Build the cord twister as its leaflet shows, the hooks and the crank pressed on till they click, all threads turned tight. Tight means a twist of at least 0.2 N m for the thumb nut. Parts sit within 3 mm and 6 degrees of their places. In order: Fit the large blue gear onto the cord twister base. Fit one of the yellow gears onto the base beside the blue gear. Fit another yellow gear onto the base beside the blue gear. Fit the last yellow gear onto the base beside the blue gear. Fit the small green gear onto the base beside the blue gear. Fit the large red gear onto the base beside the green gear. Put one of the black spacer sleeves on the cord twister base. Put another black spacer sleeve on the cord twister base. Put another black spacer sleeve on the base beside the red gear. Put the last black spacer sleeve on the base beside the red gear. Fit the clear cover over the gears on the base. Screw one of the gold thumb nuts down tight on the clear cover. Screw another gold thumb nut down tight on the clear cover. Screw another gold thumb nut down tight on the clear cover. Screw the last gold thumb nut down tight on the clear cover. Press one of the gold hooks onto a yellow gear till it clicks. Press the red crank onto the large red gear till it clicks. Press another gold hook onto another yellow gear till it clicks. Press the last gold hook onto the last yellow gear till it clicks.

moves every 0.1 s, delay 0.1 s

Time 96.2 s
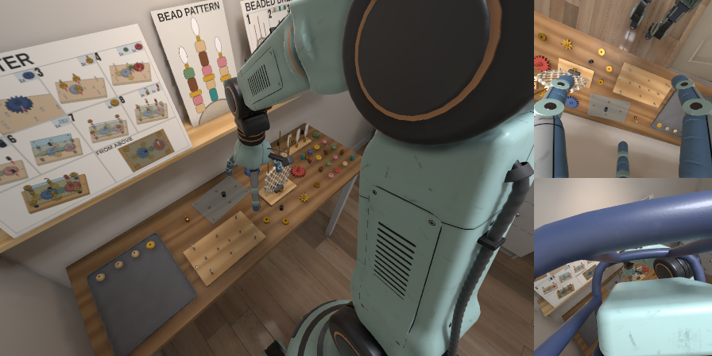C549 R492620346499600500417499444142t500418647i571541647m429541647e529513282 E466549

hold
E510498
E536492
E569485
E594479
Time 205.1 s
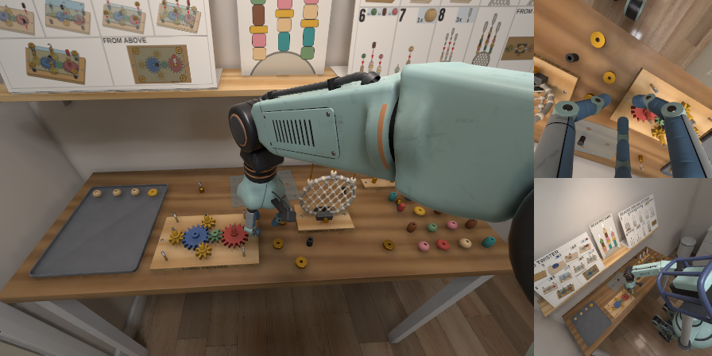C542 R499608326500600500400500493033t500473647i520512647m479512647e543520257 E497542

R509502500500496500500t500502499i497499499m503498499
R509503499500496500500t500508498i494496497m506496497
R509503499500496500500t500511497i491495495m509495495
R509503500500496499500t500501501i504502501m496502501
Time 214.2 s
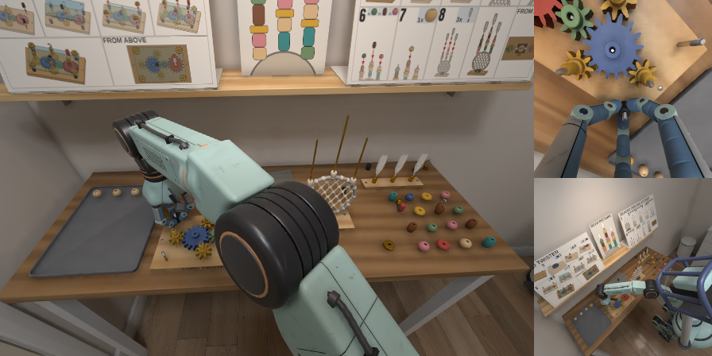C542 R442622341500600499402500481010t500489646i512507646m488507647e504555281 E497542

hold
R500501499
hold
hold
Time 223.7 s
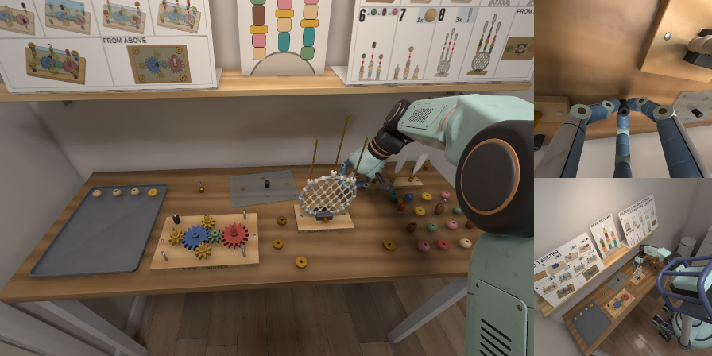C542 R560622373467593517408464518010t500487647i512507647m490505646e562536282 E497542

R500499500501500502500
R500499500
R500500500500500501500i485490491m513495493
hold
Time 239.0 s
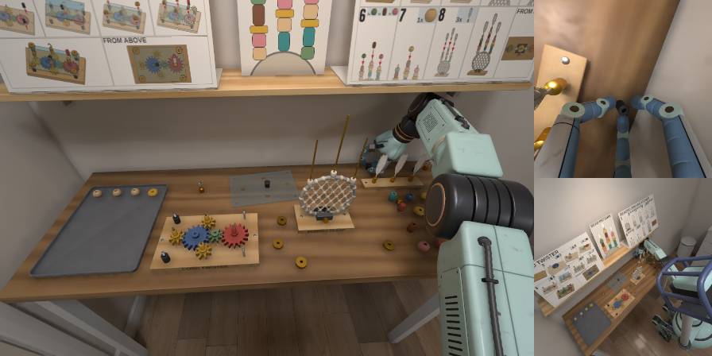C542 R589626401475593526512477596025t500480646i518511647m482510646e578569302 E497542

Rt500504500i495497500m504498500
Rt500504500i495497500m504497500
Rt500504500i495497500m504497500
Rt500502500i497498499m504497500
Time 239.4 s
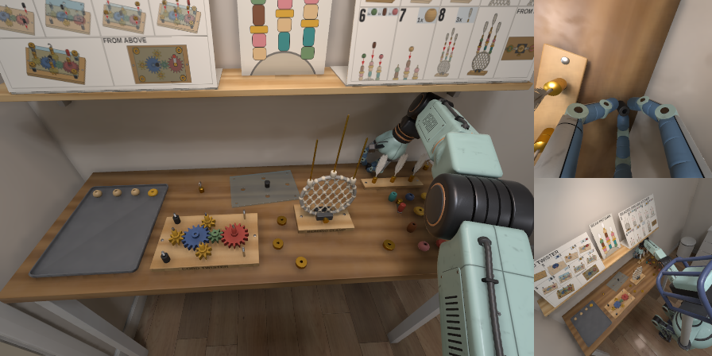C542 R589626401475593526512477596015t500484646i513508647m487508646e578569302 E497542

Rt500502499i495497497m504498498
Rt500506497i490494494m508495495
Rt500510494i486492491m513493491
Rt500511494m513493492
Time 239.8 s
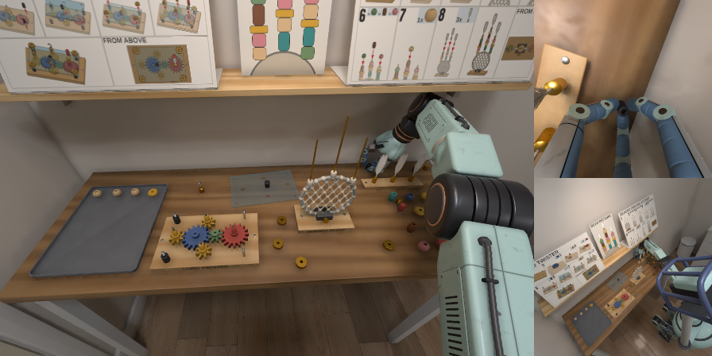C542 R589626401475593526512477596011t500485646i511506646m488507646e578569302 E497542

Ri488493493m512493493
R500496500t500510495i489493494
R500492500
R500492500
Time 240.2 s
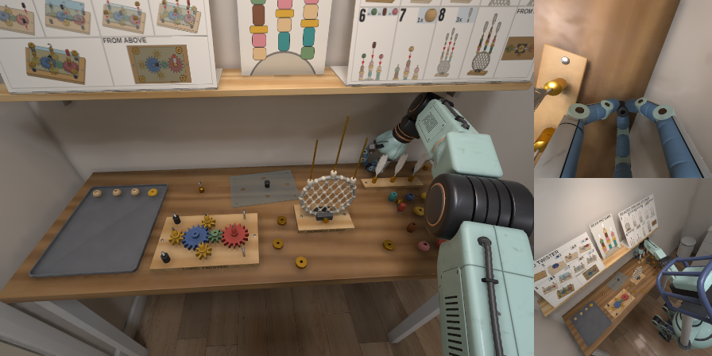C542 R589625401475593526512477596010t500486646i510506646m489507646e578569302 E497542

R500495500
R500497500
hold
hold
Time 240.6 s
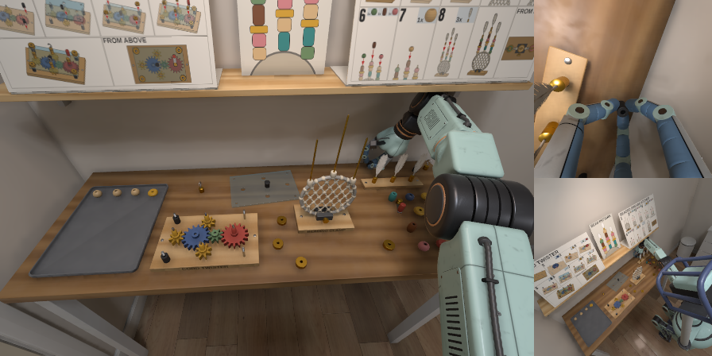C542 R589623401475593526512477596010t500486646i510506646m489507646e578569302 E497542

hold
R494500501499500501500
R488501501499499502500
R485503501498499502500i490492494m511492493
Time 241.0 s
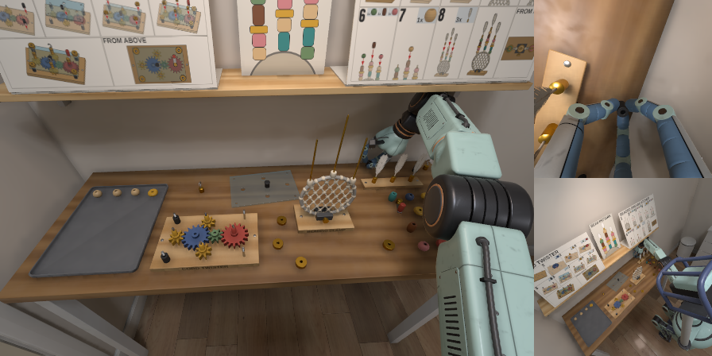C542 R587623401474593525512478597010t500486646i510506646m489507646e578570303 E497542

R485502500498499502500
R485502500499498503500
R484501499499498503500
R484502499499499503500
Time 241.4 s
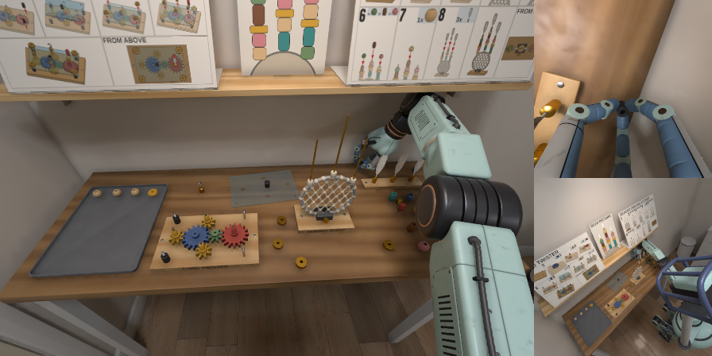C542 R580624401469593522511480598010t500486646i511506646m489506646e576571304 E497542

R483502499499499503500
R483502498498498503500
R482501497498498503500
R480501495499498503500
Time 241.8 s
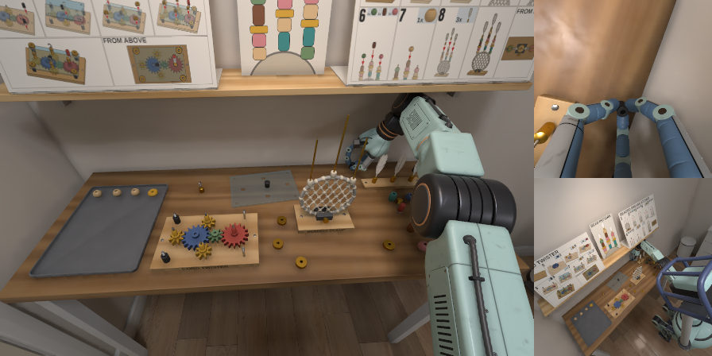C542 R573624400465592519509483598010t500486646i511506646m489506646e574571304 E497542

R479500492499498504500
R479499489499499504500
R480499487499499504500
R481498483500499504500
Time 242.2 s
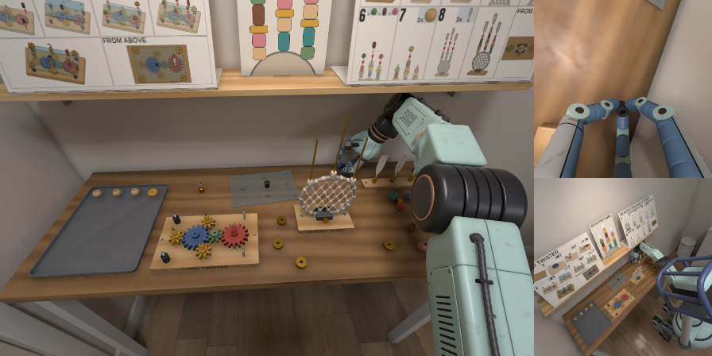C542 R564624396460590517508485598010t500486646i511506646m489506646e570564302 E497542

R484497480500499503500
R487495476500499503500
R491494473500499504500
R497493472500498503500t500511494i491492494m510492493
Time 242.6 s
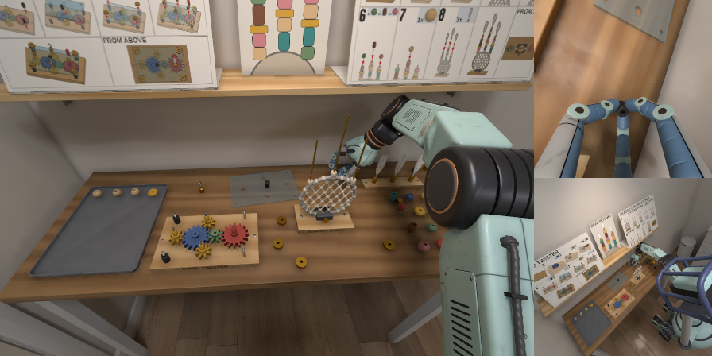C542 R557623387455588517508484598010t500486646i511506646m489506646e567551295 E497542

R501492471500498503500
R505492472499499503500
R508492473499499502500
R510493476499498501500
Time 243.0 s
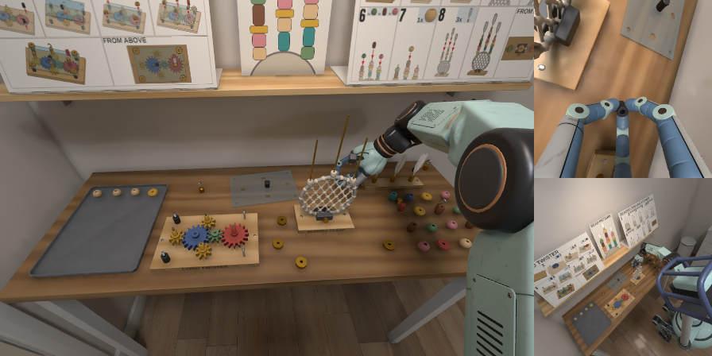C542 R558619374451585517507484599010t500485646i511505646m489506645e566538284 E497542

R511493476500497501500
R512493474500497501500
R513493470500496500500
R513493463501495499500
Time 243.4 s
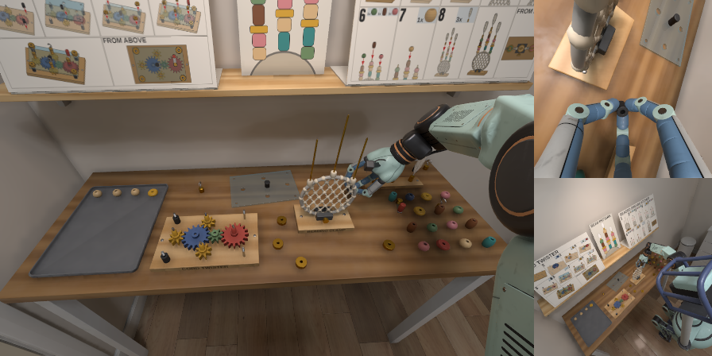C542 R563616364449585516503484599010t500485646i511505646m489506645e567534279 E497542

R511493457502494498500
R504493456503493497500
R496494459503493496500
R487495465502493495500
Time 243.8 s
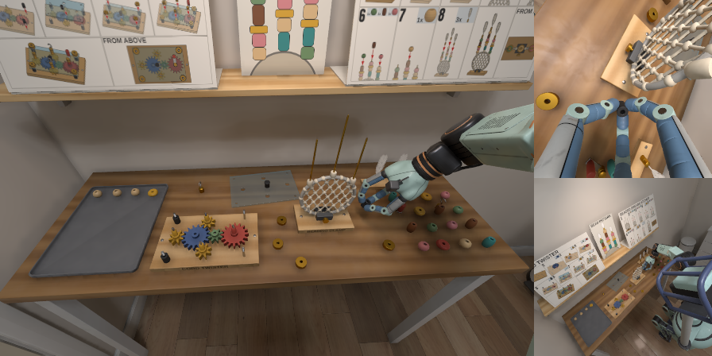C542 R566614346451586515494479598010t500485646i511505646m489506645e564525267 E497542

R479496469502492495500
R467495473502492494500
R456494474502491493500i492492495m509492494
R448494479501491493500
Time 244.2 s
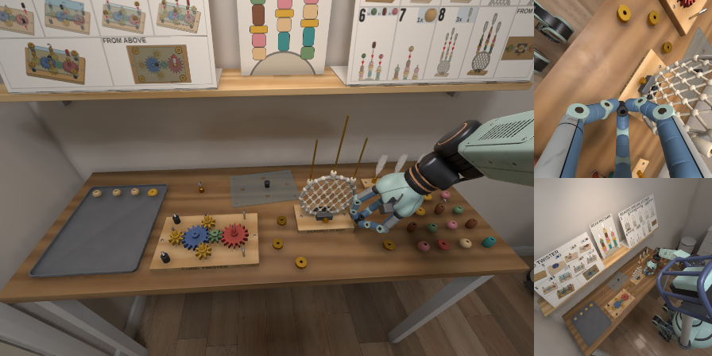C542 R555612332457589514482476595010t500485646i511505646m489506645e557517253 E497542

R446494485501491493500
R443494490501490493500
R444495494501490494500
R445495500500490494500
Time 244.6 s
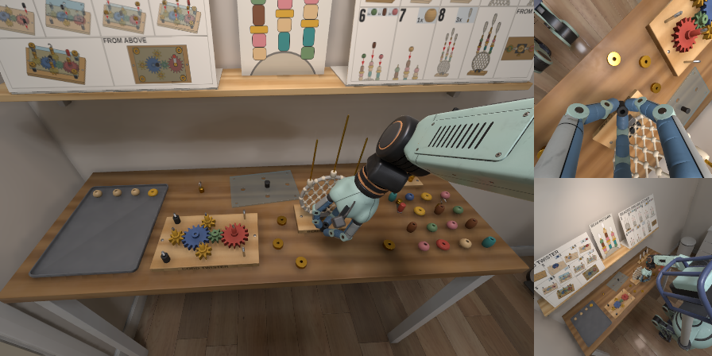C542 R531610326465593510465478591010t500485646i511505646m489506645e553514242 E497542

R448495504499490494500
R452496509499490495500
R457497513499490496500
R457498520498490496500
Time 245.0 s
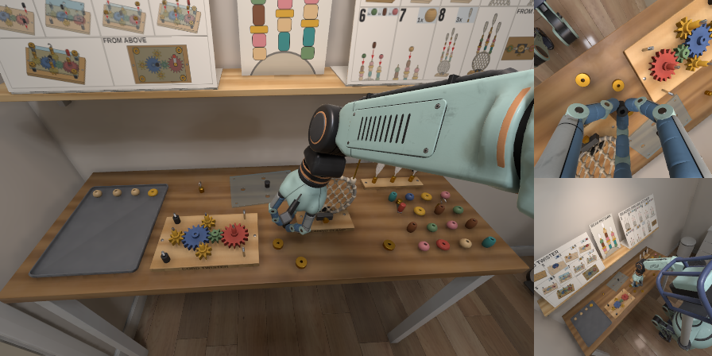C542 R507608329474597504449483584010t500485646i511505646m489506645e550516250 E497542

R456498526497489496500
R458499529497489497500
R465501527497490498500
R475505521498493498500
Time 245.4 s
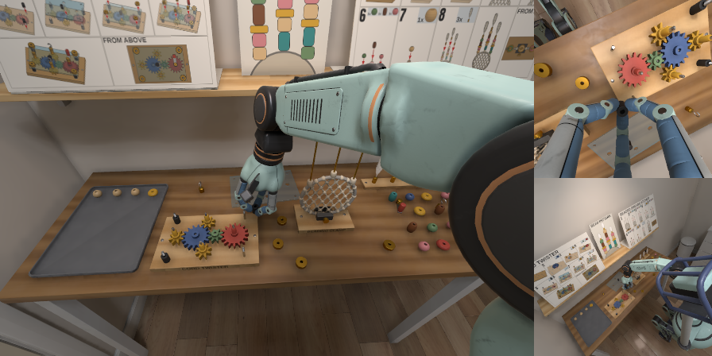C542 R492607339480598496436490576010t500485646i511505646m489506645e542523263 E497542

R485509513499496499500
R493508506
R498505501
R500502500
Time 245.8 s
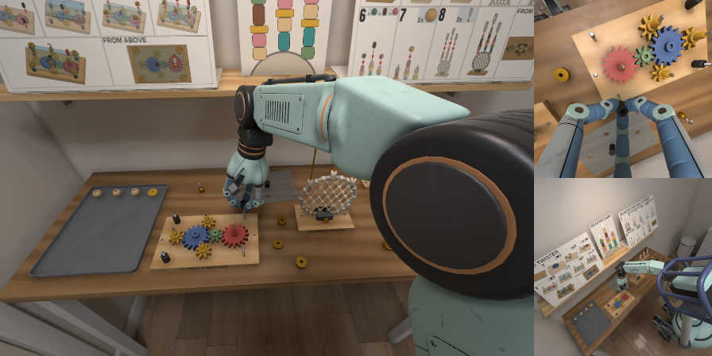C542 R486610343482598493432492573010t500485646i511505646m489506645e536530272 E497542

R500501500
hold
hold
R499504500498500500500
R499507501497500500500
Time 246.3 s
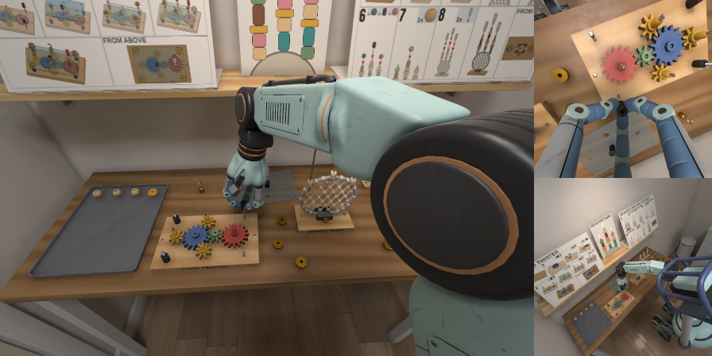C542 R486610343481598493432492573010t500485646i511505646m489506645e536530272 E497542

R499508501t500513494i492493496m509492495
R500509500
R500512499
R500515500
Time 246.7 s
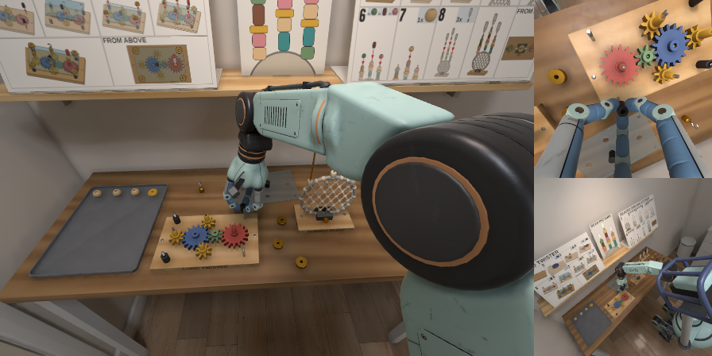C542 R485614344481598491432494573010t500486646i511505646m489506646e535531274 E497542

R500517499
R500516499
R500512499
R499507499
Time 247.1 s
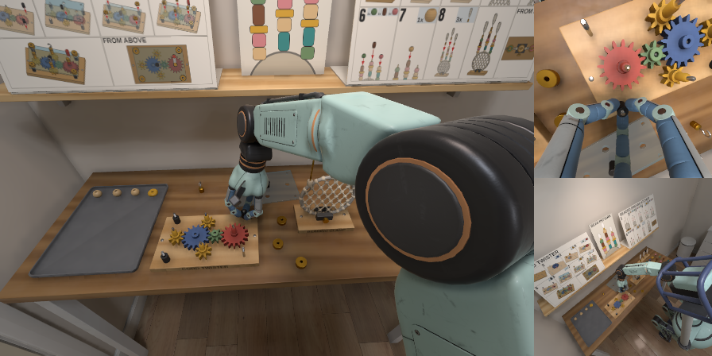C542 R486620344481598491432494573010t500486646i511506646m488506646e535533276 E497542

R499503499
R500502499
hold
hold
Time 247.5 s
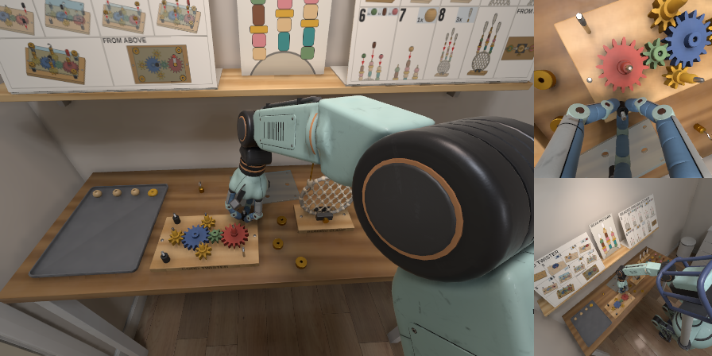C542 R485622344481598491432494573010t500486646i511506646m488506646e534533276 E497542

hold
Rt500506497i497496498m505495497
Rt500499500i499500500m501500500
Rt500498500i502501500m498501500
Rt500496500i504502500m496502500
Rt500496500i504502500m496502500
Rt500498500
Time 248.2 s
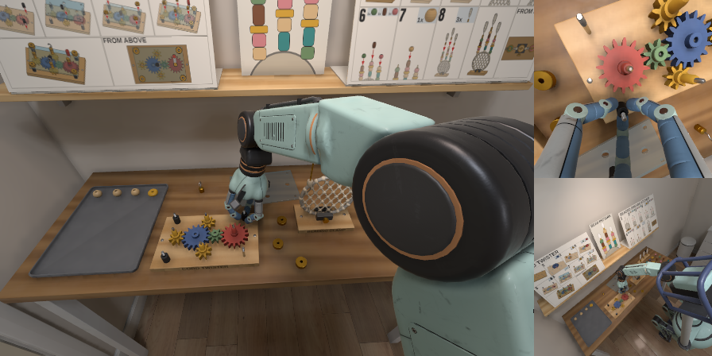C542 R485622343481598491432494573018t500482646i514508646m485508646e535533276 E497542

Rt500499500i504502500
Rt500499500m499501500
R500499501m499501500
hold
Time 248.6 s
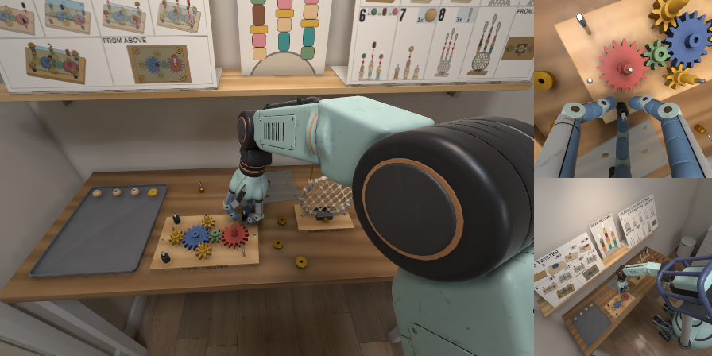C542 R485622343481598491432494573023t500481646i517509646m483509646e535533276 E497542

R500496500
R500490500
R501484499
R503480497
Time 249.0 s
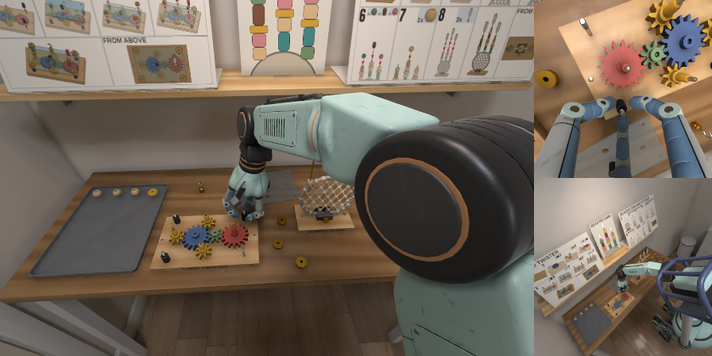C542 R486618343481598491432494573024t500480646i517510646m482510647e535532275 E497542

R510480492502501500500
R520486484504503500500
R532491475505504500500
R541495470507505499500
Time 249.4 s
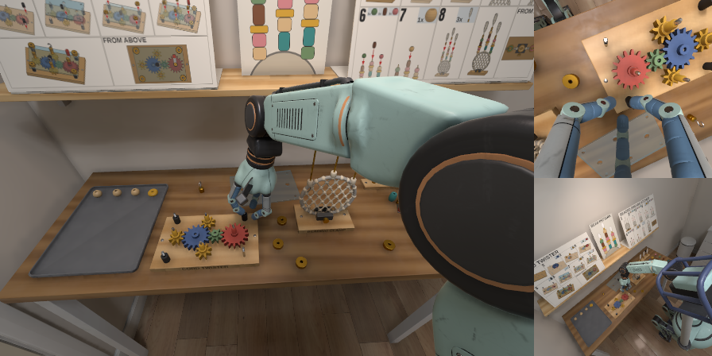C542 R494612337481598497435490575024t500480646i517510646m482510647e542524265 E497542

R545497471507506499500
R543498476506505500500
R541499483505504500500
R541499488504504500500
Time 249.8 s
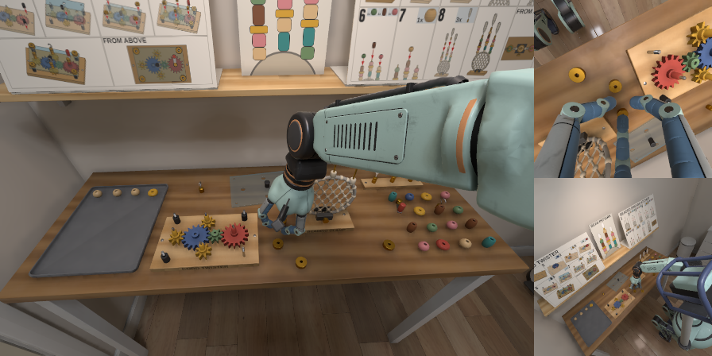C542 R513611327481598508441482579024t500480646i517510646m482510647e551515247 E497542

R546499492504505500500
R551500497504505501500
R553500502504505501500
R554501507504504500500
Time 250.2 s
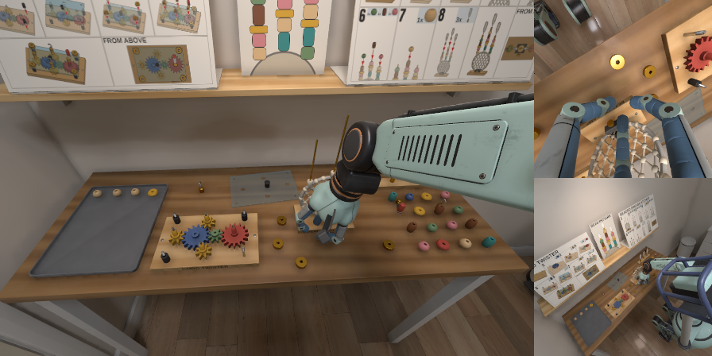C542 R531611325479597515446476581024t500480646i517510646m482510647e553513239 E497542

R553501511504504500500
R549501514503504500500
R551501518503503500500
R554501523504503501500
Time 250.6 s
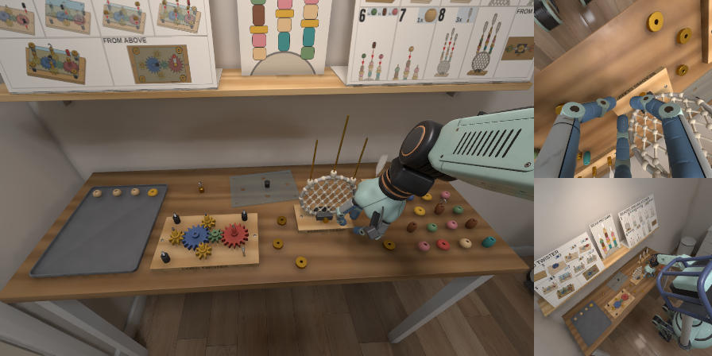C542 R554611331479595522451470582024t500480646i517510646m482510647e553513240 E497542

R555501526504503501500
R557501529504503501500
R556501531504502500500
R557502532505502500500
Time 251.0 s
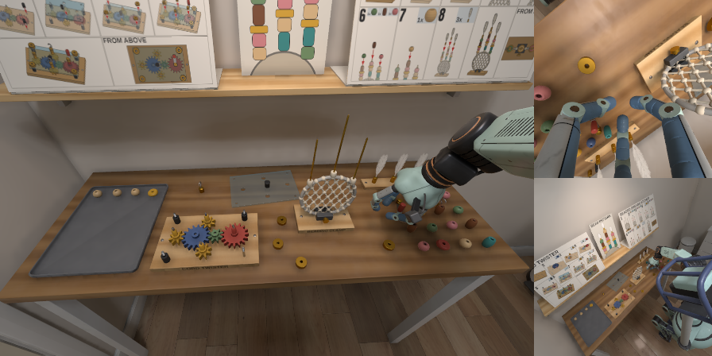C542 R578611342477593528455465582024t500480646i517510646m482510647e557517251 E497542

R555502532505503501500
R554502531504503501500
R555502532504502501500
R554503533505502501500
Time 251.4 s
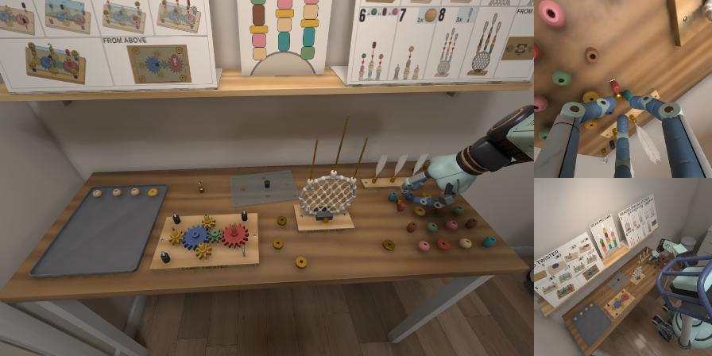C542 R602612356477591534459459581024t500480646i517510646m482510647e569525265 E497542

R550504532505503501500
R543504528504503501500
R538504529504502501500
R535506532504502500500
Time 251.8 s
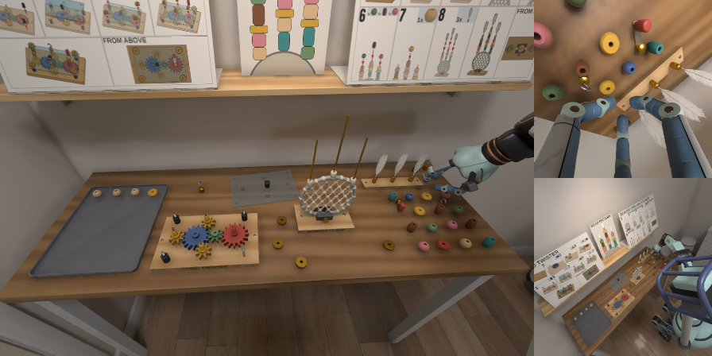C542 R624613371476588540462453580024t500480646i518510646m482510647e586541279 E497542

R530507534504503500500
R519507533503503500500
R508506532503503500500
R500505529503502499500
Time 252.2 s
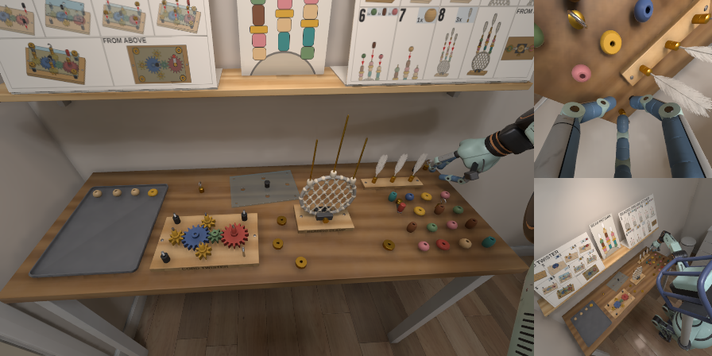C542 R634616385477587544465450580024t500480646i518510646m482510647e596557288 E497542

R495504525503502499500
R491504523502502499500
R492503517502501499500
R495502510
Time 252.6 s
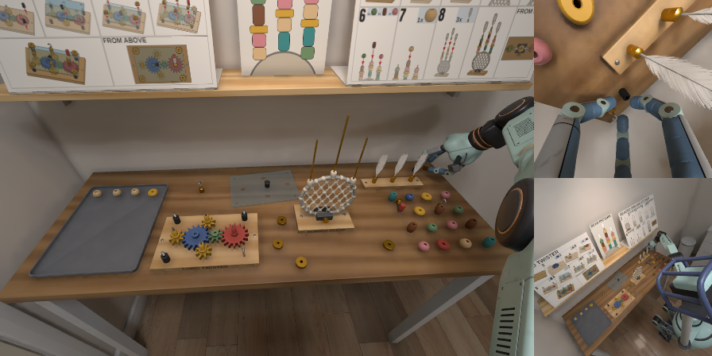C542 R631617394479586547466449579024t500480646i518510646m482510647e596564292 E497542

R498501505
hold
R499500501
hold
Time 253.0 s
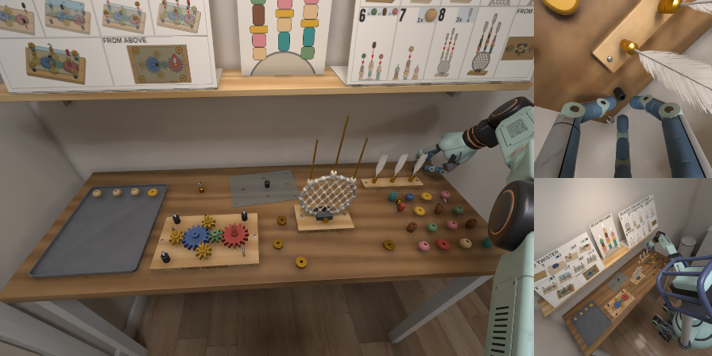C542 R630618396479586547466448579024t500480646i518510646m482510647e596566293 E497542

R500500500
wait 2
R499503501498501497500
R499505503496502495500
R498507505495502494500
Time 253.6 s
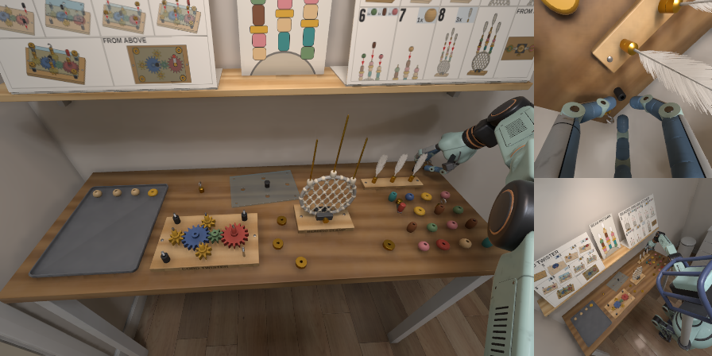C542 R630618396482587546466451580024t500480646i518510646m482510647e595566294 E497542

R497509506494501493500
R497510506494501493500
R496511506495501493500
R497510504496501493500
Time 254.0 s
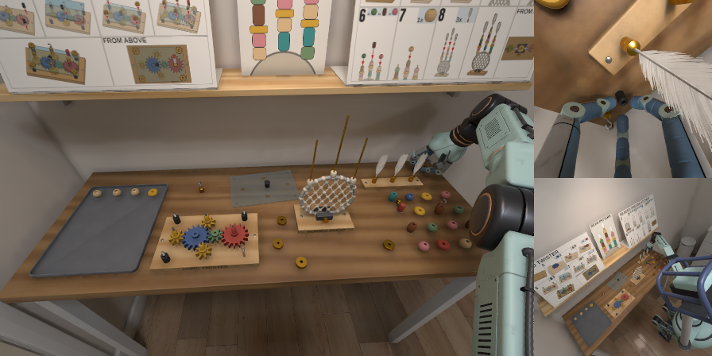C542 R629622398490591540463460584024t500480646i518510646m482510647e594572297 E497542

R497508503496501493500
hold
R499502501
hold
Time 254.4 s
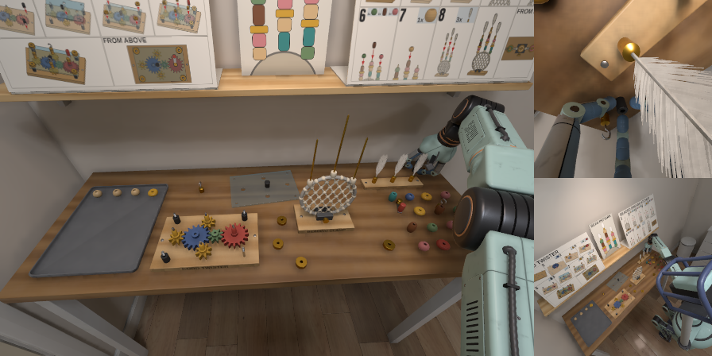C542 R629625399499594535461468586024t500480646i518510646m482510647e591575300 E497542

hold
Rt500504500i496498500m504498500
hold
Rt500504500i496498500m505498500
Rt500504500i496498500m505498500
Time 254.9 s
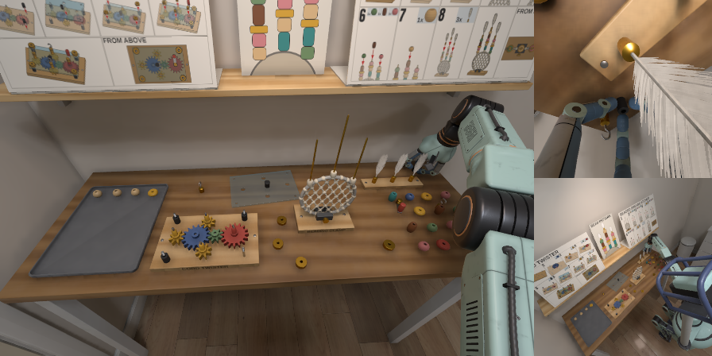C542 R629625399499594535461468586019t500483646i515509647m485509647e591575300 E497542

Rt500504500i496498500m505498500
Rt500502500i498499500m505497500
Rt500502499i496497498m504498498
Rt500506497i491494495m508495495
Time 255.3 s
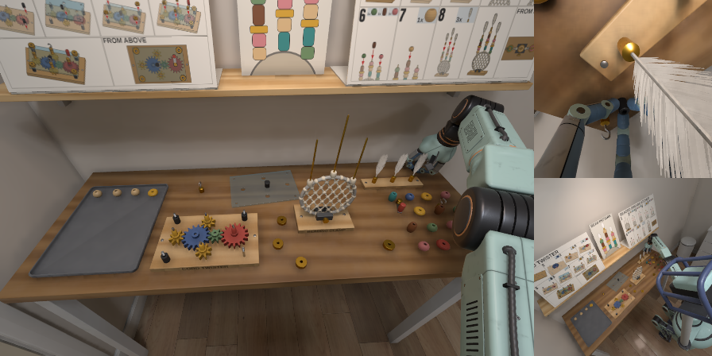C542 R629625399499594535461468586013t500486647i513508647m488507648e591575300 E497542

Rt500509495i487492492m511493492
hold
R500498500501500501500i488494493m510495494
R501494500502499503500
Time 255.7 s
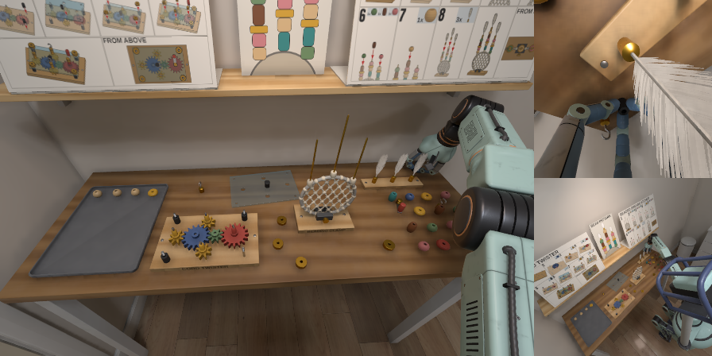C542 R629625399499594535461468586010t500486646i512507646m490505646e591575300 E497542

R501491499504499505500
R501490499505499506500i488493493
R501490499505499506500
R501494500503499504500
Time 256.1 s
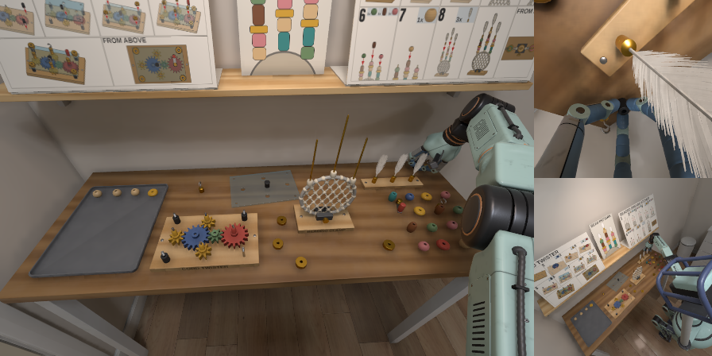C542 R629621399492591540463460584010t500486646i512507646m490505646e593571297 E497542

R500497500
R500499500501500501500
R500499500t500509496i487493493
Ri486493492m511495494
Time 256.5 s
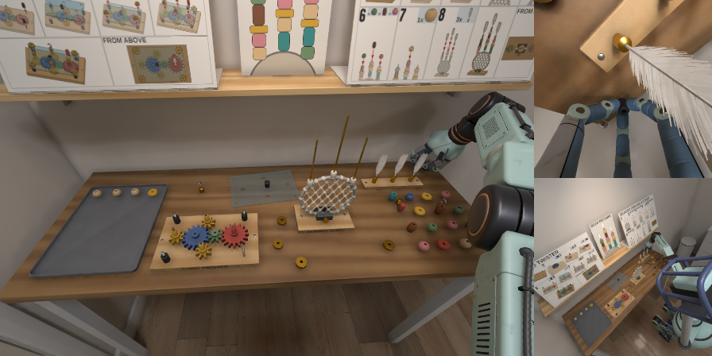C542 R629620399489590542463457582010t500486646i512507646m490505646e594571297 E497542

hold
Rt500510495i486492492
hold
R502499497
